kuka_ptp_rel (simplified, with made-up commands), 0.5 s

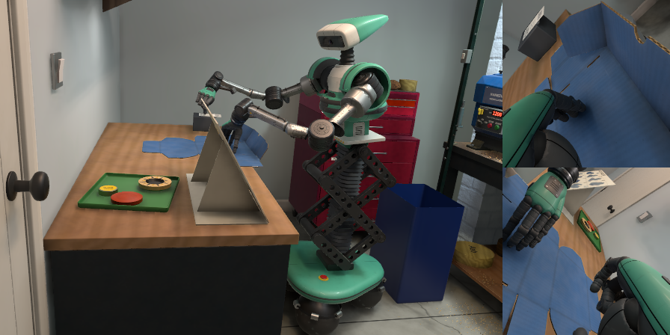R joints 60 34 -30 71 93 -71 -72, 641 -173 959, 34 26 -90, 14 94 32, 30, tips 16 16 107, 16 78 107, 6 44 74, -10 40 66, -22 39 60. L joints 54 26 -47 87 72 -72 -50, 537 28 855, 15 -2 -99, -6 100 -3, 96, tips 15 13 122, 21 -106 124, 4 -106 126, -13 -107 122, -28 -104 102. Torso joints 238. Base. Camera 855 1798 1303, -22 -93 -28, -98 20 8

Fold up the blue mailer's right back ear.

R: PTP_REL {A1 6.74, A2 -8.11, A3 -5.47, A4 -21.82, A5 -2.64, A6 -7.45, A7 -1.20}
R: GRIP(29.2)
L: PTP_REL {A1 0.01, A2 -0.01, A3 -0.04, A4 0.13, A5 -0.09, A6 -0.01, A7 0.14}
L: GRIP(89.2)
L: SET_middle({middle_x 0.8, middle_y 0.2, middle_z -1.0})
